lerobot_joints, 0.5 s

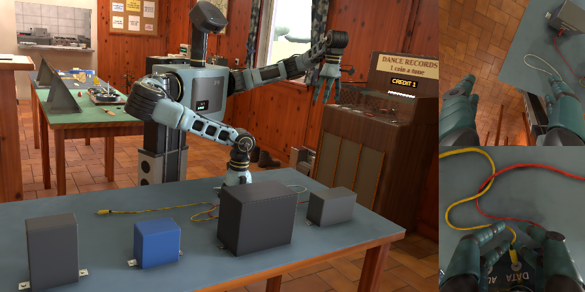R joints 97 55 -115 108 87 -70 -2, 447 -235 45, 0 0 -100, 57 82 0, 19, tips 19 -18 131, 19 17 131, -19 8 130, -19 -10 130. L joints 113 49 -83 83 -77 116 -52, 487 278 359, 0 0 -100, 0 -100 0, 112, tips 19 66 131, 19 -66 131, -19 -66 131, -19 66 131. Torso joints 722. Base. Camera 1027 -1140 571, -56 77 -29, 79 61 9
{"right_j1.pos": 96.9, "right_j2.pos": 55.0, "right_j3.pos": -115.0, "right_j4.pos": 108.5, "right_j5.pos": 87.2, "right_j6.pos": -70.4, "right_j7.pos": -2.3, "right_grip.pos": 17, "right_thumb_x.pos": 18.6, "right_thumb_y.pos": -17.9, "right_thumb_z.pos": 130.8, "right_index_x.pos": 18.6, "right_index_y.pos": 17.0, "right_index_z.pos": 130.9, "right_middle_x.pos": -18.6, "right_middle_y.pos": 8.0, "right_middle_z.pos": 129.5, "right_ring_x.pos": -18.6, "right_ring_y.pos": -10.4, "right_ring_z.pos": 129.8, "left_j1.pos": 113.1, "left_j2.pos": 48.9, "left_j3.pos": -82.9, "left_j4.pos": 83.1, "left_j5.pos": -76.7, "left_j6.pos": 115.8, "left_j7.pos": -51.7, "left_grip.pos": 100, "left_thumb_x.pos": 18.6, "left_thumb_y.pos": 66.1, "left_thumb_z.pos": 131.0, "left_index_x.pos": 18.6, "left_index_y.pos": -66.1, "left_index_z.pos": 131.0, "left_middle_x.pos": -18.6, "left_middle_y.pos": -66.1, "left_middle_z.pos": 131.0, "left_ring_x.pos": -18.6, "left_ring_y.pos": 66.1, "left_ring_z.pos": 131.0, "t1.pos": 721.8, "forward.pos": 0.0, "left.pos": 0.0, "turn_left.pos": 0.0}

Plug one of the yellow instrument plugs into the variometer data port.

{"right_j1.pos": 96.8, "right_j2.pos": 54.7, "right_j3.pos": -114.9, "right_j4.pos": 107.5, "right_j5.pos": 87.3, "right_j6.pos": -70.4, "right_j7.pos": -3.0, "right_grip.pos": 17, "right_thumb_x.pos": 18.6, "right_thumb_y.pos": -18.0, "right_thumb_z.pos": 130.8, "right_index_x.pos": 18.6, "right_index_y.pos": 17.1, "right_index_z.pos": 130.8, "right_middle_x.pos": -18.6, "right_middle_y.pos": -5.6, "right_middle_z.pos": 122.7, "right_ring_x.pos": -18.6, "right_ring_y.pos": 3.3, "right_ring_z.pos": 123.2, "left_j1.pos": 113.1, "left_j2.pos": 48.8, "left_j3.pos": -82.9, "left_j4.pos": 83.1, "left_j5.pos": -76.7, "left_j6.pos": 115.8, "left_j7.pos": -51.7, "left_grip.pos": 100, "left_thumb_x.pos": 18.6, "left_thumb_y.pos": 66.1, "left_thumb_z.pos": 131.0, "left_index_x.pos": 18.6, "left_index_y.pos": -66.1, "left_index_z.pos": 131.0, "left_middle_x.pos": -18.6, "left_middle_y.pos": -66.1, "left_middle_z.pos": 131.0, "left_ring_x.pos": -18.6, "left_ring_y.pos": 66.1, "left_ring_z.pos": 131.0, "t1.pos": 721.8, "forward.pos": -0.1, "left.pos": 0.0, "turn_left.pos": 0.0}
